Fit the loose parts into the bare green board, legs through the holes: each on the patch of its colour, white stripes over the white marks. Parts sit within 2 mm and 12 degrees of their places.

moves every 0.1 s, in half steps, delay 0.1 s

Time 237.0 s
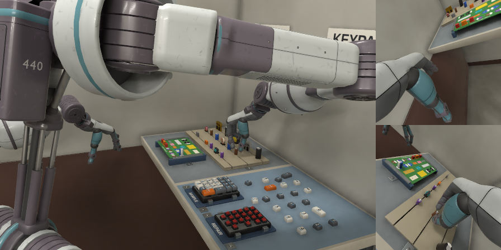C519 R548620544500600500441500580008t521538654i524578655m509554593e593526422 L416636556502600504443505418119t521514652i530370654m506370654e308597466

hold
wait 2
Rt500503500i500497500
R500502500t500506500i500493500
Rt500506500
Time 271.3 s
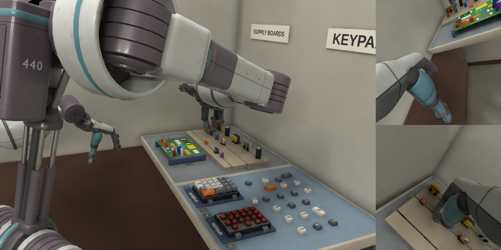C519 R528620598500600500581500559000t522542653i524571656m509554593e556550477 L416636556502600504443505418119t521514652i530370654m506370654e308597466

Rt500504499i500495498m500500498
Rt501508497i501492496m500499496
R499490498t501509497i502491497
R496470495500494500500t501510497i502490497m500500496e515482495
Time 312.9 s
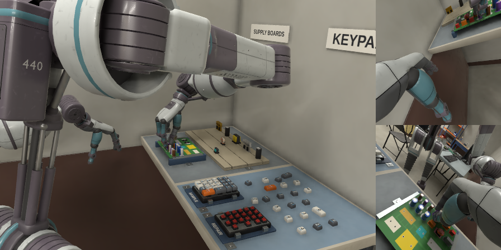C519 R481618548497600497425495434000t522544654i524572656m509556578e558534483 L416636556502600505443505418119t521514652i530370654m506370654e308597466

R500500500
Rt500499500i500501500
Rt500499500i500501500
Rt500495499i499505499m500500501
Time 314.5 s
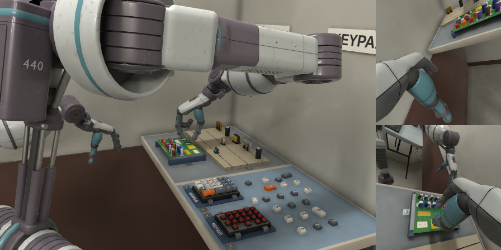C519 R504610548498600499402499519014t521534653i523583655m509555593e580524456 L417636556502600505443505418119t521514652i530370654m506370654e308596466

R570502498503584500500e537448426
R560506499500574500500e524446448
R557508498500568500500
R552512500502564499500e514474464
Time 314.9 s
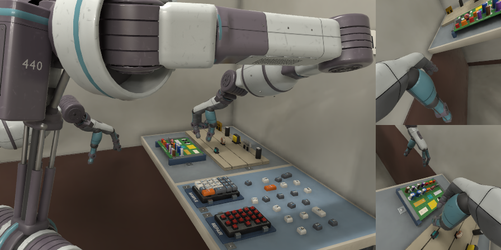C519 R517611548499600500428500569015t521534653i523583655m509555593e588514441 L416636556502600505443505418119t521514652i530370654m506370654e307596466

R551516498500560497500e515520456
R546518498499554498500e513554451
R538522499502544499500
R527528501502530499500
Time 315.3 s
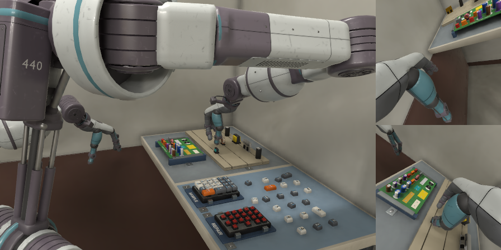C519 R527613548499600499460500592015t521534653i523583655m509555593e591515433 L416636556502600504443505418119t521514652i530370654m506370654e307597466

hold
hold
hold
R499502498500502500500
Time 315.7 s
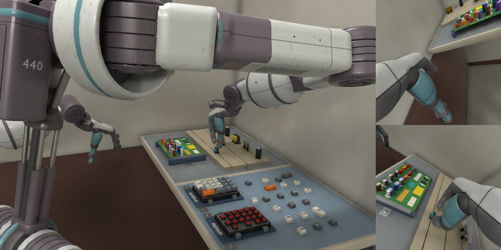C519 R529616548500600500469500595015t521534653i523583655m509555593e591520430 L416636556502600504443505418119t521514652i530370654m506370654e308597466

hold
hold
R502510499
R502520499
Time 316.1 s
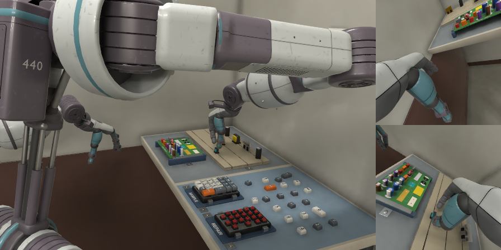C519 R529617548500600500470500595015t521534653i523583655m509555593e591521430 L416636556502600505443505418119t521514652i530370654m506370654e308597466

R502526499
R500522500
R500518500500502500500
R500514500
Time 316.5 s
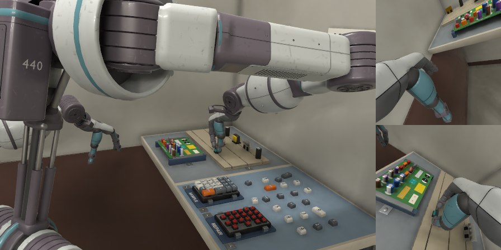C519 R529621547500600500470500595015t521534653i523583655m509555593e591523430 L416636556502600504443505418119t521514652i530370654m506370654e308597466

hold
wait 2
R500502500t500502500i500498500
Rt500506500i501495500
R500502500i501495500
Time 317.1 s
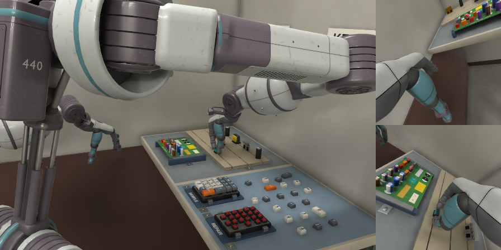C519 R530622548500600500471500596014t521534653i523582655m509555593e591525430 L416636556502600505443505418119t521514652i530370654m506370654e308597466

Rt500505500i501494500
Rt500505500i500495500
Rt500501500i500499500
Rt500504498i500496498m500500498
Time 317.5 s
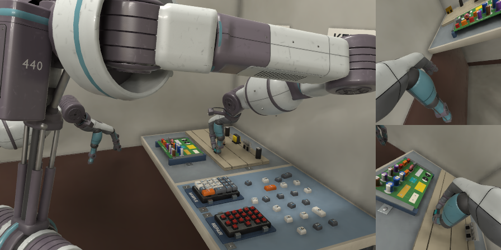C519 R530623548500600500471500596006t521539654i524577655m509555593e591525430 L416636556502600504443505418119t521514652i530370654m506370654e308597466

Rt501508497i501493497m500499496
Rt501509497i502491497
R497488500i501492498m500500496
R494468500m500500496
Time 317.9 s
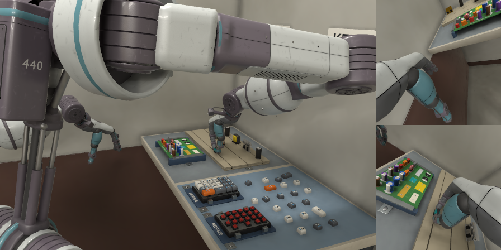C519 R530623548500600500471500596004t522540653i524576654m509554590e591525430 L416636556502600504443505418119t521514652i530370654m506370654e308597466

R473448505m500500496e501474510
R438442514m500500496e494478529
R401452520500500500500e485494553
R382472523m500500496e475514566
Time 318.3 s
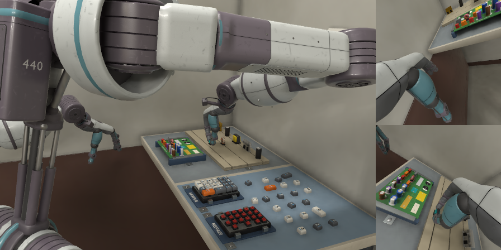C519 R522613549500600500471500596004t522541653i524576655m509554585e591521432 L416636556501600505443505418119t521514652i530370654m506370654e308597466

R382496523500502500500e471530573
R396512521m500500496e468536567
R425526514e472538550
R457532508e481534530
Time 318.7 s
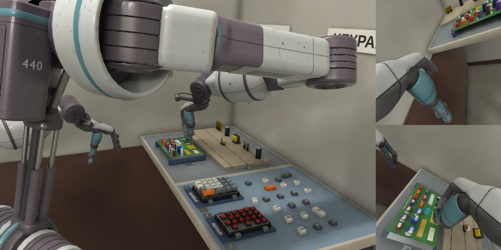C519 R499613553500600500472500596004t522541653i524576655m509554581e585526446 L416636556501600504443504418119t521514652i530370654m506370654e308597466

R481528503m500501498e489524512
Re497514503
R498502501
hold
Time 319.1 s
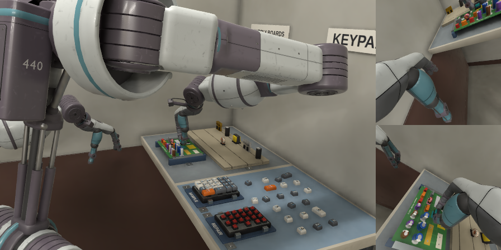C519 R496617554500600500472500596005t522541653i524576655m509555578e582531450 L416636556502600505443505418119t521514652i530370654m506370654e308597466

hold
hold
hold
R502502499
R502506499
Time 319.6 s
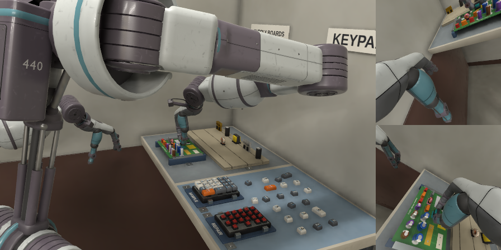C519 R495617554500600500472499596005t522541653i524576655m509555578e582531450 L416636556502600504443505418119t521514652i530370654m506370654e308597466

hold
R500506500
R501504502
R500506500
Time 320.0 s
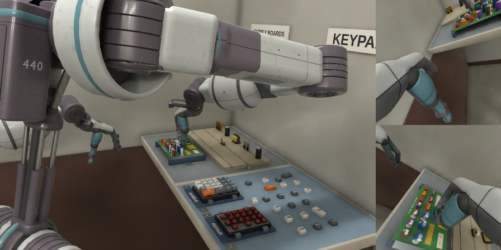C519 R496618554500600500472499596005t522541653i524576655m509555578e582532450 L416636556502600504443505418119t521514652i530370654m506370654e308597466

R500504500
hold
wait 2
R500504500t500504499i501496499
R500506500t500499500i500499500
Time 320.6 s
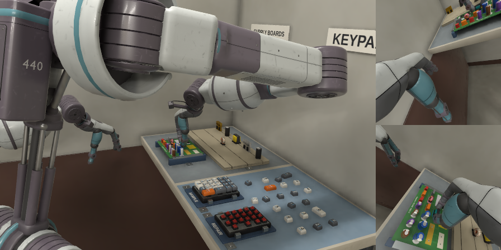C519 R496619554500600500472499596005t522541653i524576655m509555578e582532450 L416636556502600504443505418119t521514652i530370654m506370654e308597466

Ri500501500
hold
Rt500499500i500501500
Ri500501500
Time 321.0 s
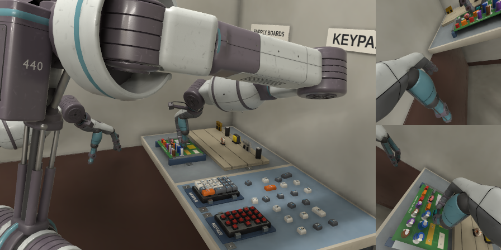C519 R496620554500600500472499596007t521539653i524578655m509555578e582533450 L416636556502600504443505418119t521514652i530370654m506370654e308597466

Rt500497500i499503500
Rt500498500
Rt500498500m500499504
R503488500t500497500i500502500m500499507
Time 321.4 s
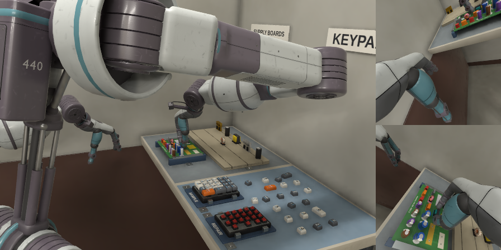C519 R496620554500600500472499596011t521537653i523580655m509555578e582533450 L416636556502600504443505418119t521514652i530370654m506370654e308597466

R507468502t500494500i499505500m500500507e506474498
R529452512t500491500i499508500m500500505e512456492
R562448526500498500500t500492500i499508500e517442486
R595458537500496500500m500500503e517444480
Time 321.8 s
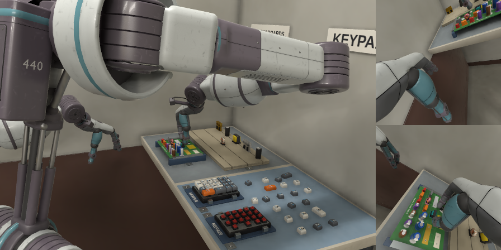C519 R498614555500600501472499596018t521531653i522585655m509555585e583528449 L416636556502600505443505418119t521514652i530370654m506370654e308597466

R613468545500496500500e516448481
R620480547500496500500m499500506e511460485
R621490549500496500500e508472491
R621494549500496500500m500500503e503484495
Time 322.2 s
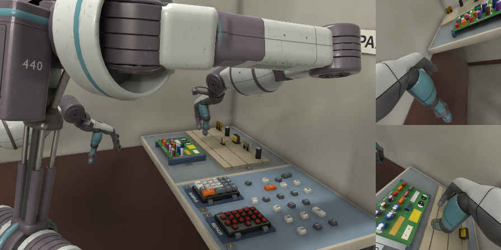C519 R518608563500600500469500595026t521526653i522591655m509554589e586518446 L416636556501600504443504418119t521514652i530370654m506370654e308597466

R620502547m500500501e498498501
R612510544500498500500m500500501e497512505
R596518538500496500500e495522510
R572526528
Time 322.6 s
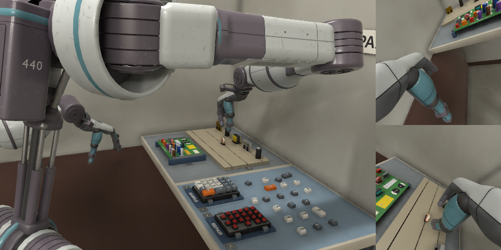C519 R542607572500600500467500594026t521526653i522591655m508554592e586517445 L416636556502600505443505418119t521514652i530370654m506370654e308596466

R547524520
R523522509500500497500
hold
R500502500
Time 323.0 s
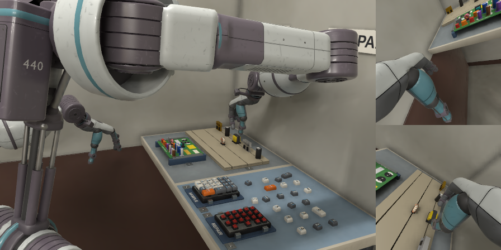C519 R553613577499600499466500594026t521526653i522591655m508554593e585522447 L416636556501600504443504418119t521514652i530370654m506370654e308597466

hold
R500502500
R500502500
R500510500
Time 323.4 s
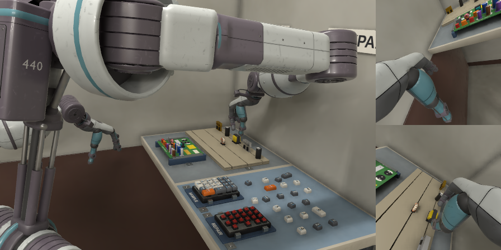C519 R553613577500600500465500594026t521526653i522591655m508554593e585522447 L416636556502600505443505418119t521514652i530370654m506370654e308597466

R499518498
R499524498
R500524500
R501520502
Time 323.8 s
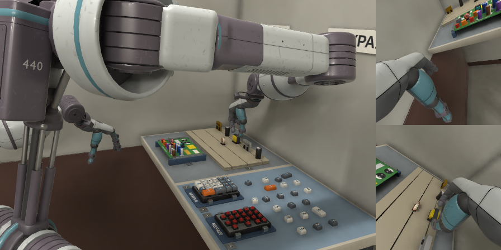C519 R553616576500600500466500594026t521526653i522591655m508554593e585524448 L416636556502600504443505418119t521514652i530370654m506370654e308597466

R501514502
R500506500502500499500
hold
hold
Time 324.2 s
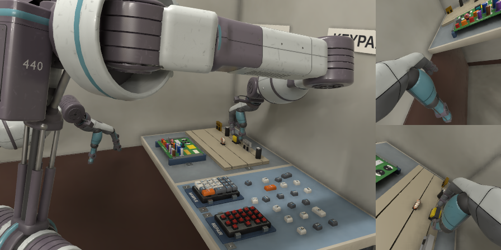C519 R553619577500600500466500594026t521526653i522591655m508554593e584526448 L416636556502600504443505418119t521514652i530370654m506370654e308597466

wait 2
Rt500503501i500495500
R500502500t501506500i501494500
Rt501504500i501494500
Rt500505500i501494500
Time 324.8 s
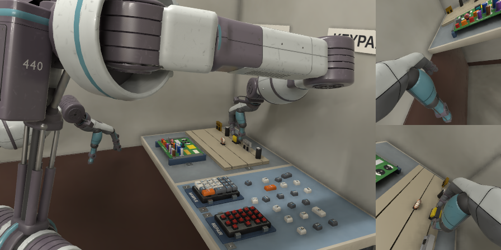C519 R553619576501600500466500594022t521528653i522588655m508554593e584526448 L416636556502600504443505418119t521514652i530370654m506370654e308597466

Rt500504500i500495500
Rt500500499i500498500
Rt500503499i500495499m500500498
Rt501507498i501492497m500499496
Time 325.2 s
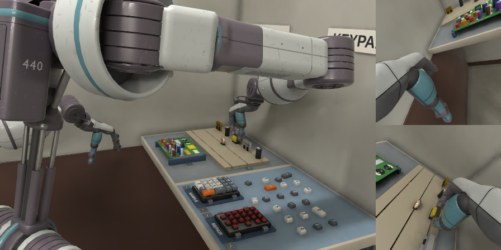C519 R553619576501600500466500594018t521531653i523584655m508554593e584526448 L416636556502600504443505418119t521514652i530370654m506370654e308597466

Rt501509498i501491497
R499490498t501511498i501491498m500500496
R496472498m500500496e503478497
R479454491m500500496e508464493
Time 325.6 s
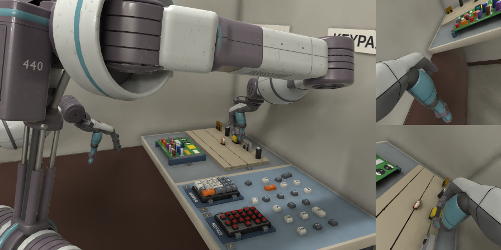C519 R553619576501600500465500594017t521531653i523583654m508553589e584526448 L416636556502600504443505418119t521514652i530370654m506370654e307597466

R449446478m500500496e511456488
R419460461e511462485
R404468456t501509499m500500496e508468488
R396478453e503478492
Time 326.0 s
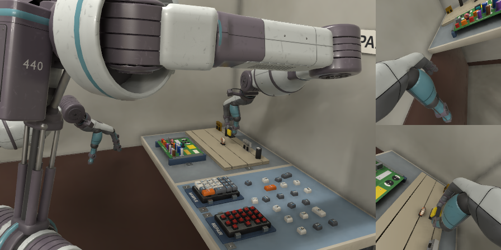C519 R544610572501600500466500594017t521532653i523583655m509554584e586518446 L416636556502600504443504418119t521514652i530370654m506370654e308597466

R390490452498502501500t501509498m500500497e502492496
R391498454m500501498e498504501
R394506454e497516505
R404512456500500500500m500502498e497524508
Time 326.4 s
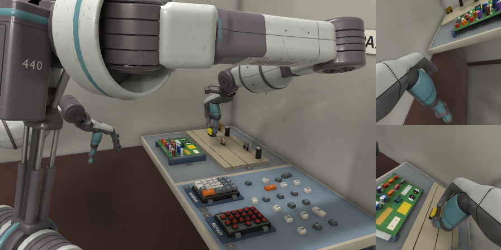C519 R523607563501600501467500594017t522532653i523583655m509554580e587516445 L416636556502600504443505418119t521514652i530370654m506370654e308596466

R418518463e495528510
R441524474
R467524486
R485526492
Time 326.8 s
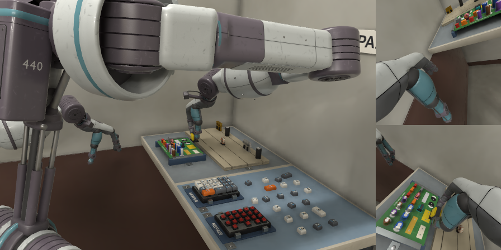C519 R506610556501600501467499594018t522532653i523583655m509556579e586521446 L416636556502600505443505418119t521514652i530370654m506370654e308597466

hold
hold
hold
hold
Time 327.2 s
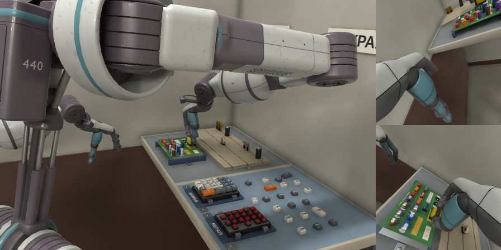C519 R505614555501600501467500594018t522532653i523583655m509556578e585524447 L416636556502600504443505418119t521514652i530370654m506370654e308597466

R500504500500498500500
R501506502
R500506500500498500500
R500504500
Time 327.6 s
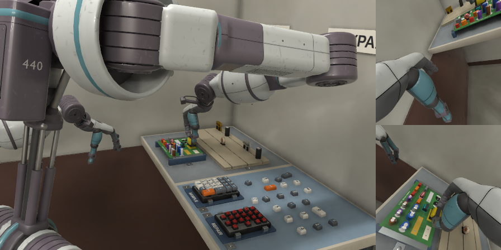C519 R505615555501600501466500594018t522532653i523583655m509556578e585524447 L416636556502600504443505418119t521514652i530370654m506370654e308597466

R500504500
R500504500
hold
hold
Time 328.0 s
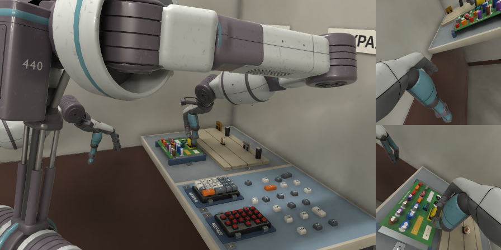C519 R505616555501600501466500594018t522532653i523583655m509556578e585525447 L416636556502600504443505418119t521514652i530370654m506370654e308597466

R500500500
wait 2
R500504500t500504499i501495499
R500506500t500499500i500499500
Ri500501500
hold
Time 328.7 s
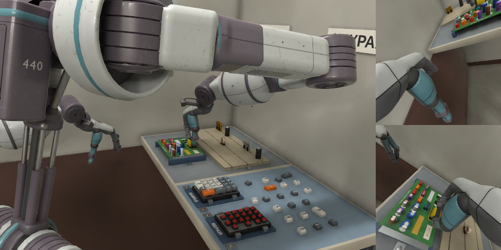C519 R505616555501600501466500594019t521530653i523583655m509556578e585525447 L416636556502600504443505418119t521514652i530370654m506370654e308597466

Rt501500500i500501500
Rt500499500i500501500
Rt500496500i499504500
Rt500496500i499504500
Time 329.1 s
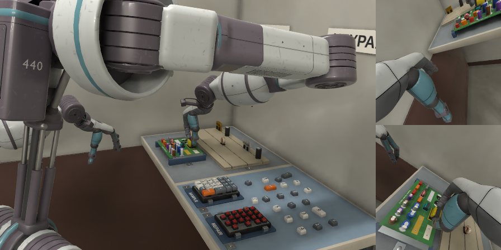C519 R505616555501600501466500594021t522529653i523585655m509556578e585525447 L416636556502600504443505418119t521514652i530370654m506370654e308597466

Rt500497500m500499503
R501494502t500499500m500498508
R504476505m500498509
R515460514500504500500t500501500m500499509
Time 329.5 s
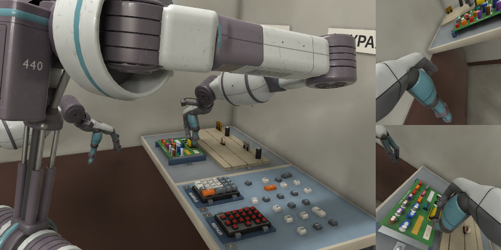C519 R505616555501600501466500594025t521526653i522589655m509554584e585525447 L416636556502600504443505418119t521514652i530370654m506370654e308597466

R537452537500514500500m500500506e501466507
R561460561500522500500m500500503e497470515
R578468581500528500500m500501503e491480523
R584482588498530501500e487494527
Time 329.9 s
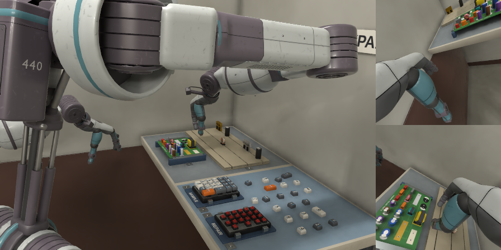C519 R513607563501600501475499597024t521527653i522589655m509553591e585519448 L416636556502600505443505418119t521514652i530370654m506370654e308597466

R588488590500532500500e483498533
R588496590500532500500e482502537
R586504587502530499500e477510541
R583508584502528499500e474512543
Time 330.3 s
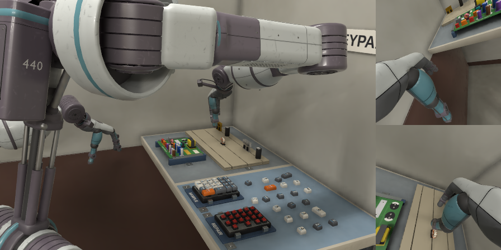C519 R531605581500600499497501600025t521527653i522589655m509554592e582519455 L416636556501600504443504418119t521514652i530370654m506370654e308597466

R571514573502526499500e474514541
R555526558502522499500e476520537
R537530537502514499500
R520526520502508499500
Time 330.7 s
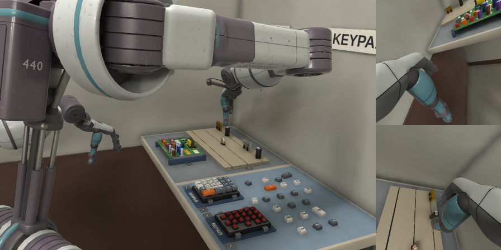C519 R544609595499600499513501599024t522527653i522589655m509554592e577521463 L416636556501600504443504418119t521514652i530370654m506370654e308597466

R508518506
R501508502
hold
hold
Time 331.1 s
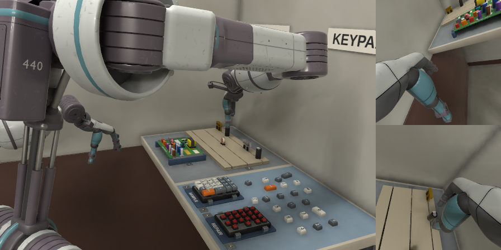C519 R546611597500600500516500599024t522527653i522589655m509554592e575524465 L416636556502600505443505418119t521514652i530370654m506370654e308597466

hold
hold
R500510500t500502500i501496499
R500518500502500499500t500504500i501494500
R500524500t500504500
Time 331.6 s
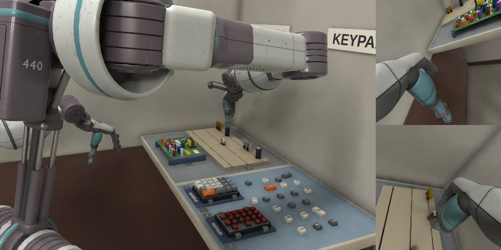C519 R546612597500600500515500599024t522527653i522589655m509554592e575524465 L416636556502600505443505418119t521514652i530370654m506370654e308597466

R500522500t500504500
R500516500t500502500i500497499
R500512500t500506499i501494498m500500497
Rt500501500i499500500m500500501
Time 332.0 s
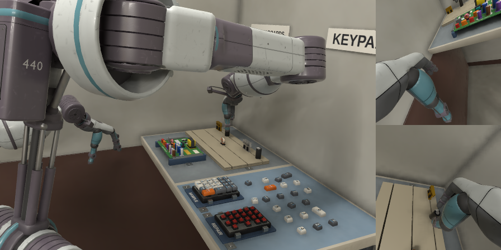C519 R545616596501600500515499599017t522532653i523583655m509554593e575527465 L416636556502600504443505418119t521514652i530370654m506370654e308597466

Rt500501500i500499500m500500501
R500502500t500503500i500497500m500500499
Rt500499500i500502500m500500501
Rm500500501
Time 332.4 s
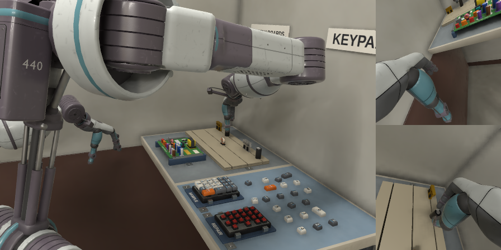C519 R545617597501600501515499599012t522535653i523580654m509554592e574527465 L416636556502600505443505418119t521514652i530370654m506370654e308597466

Rt500501501i500500501
Rt499504501i500495501
R500502500t500504500i501491500
Rt500506500i501494500
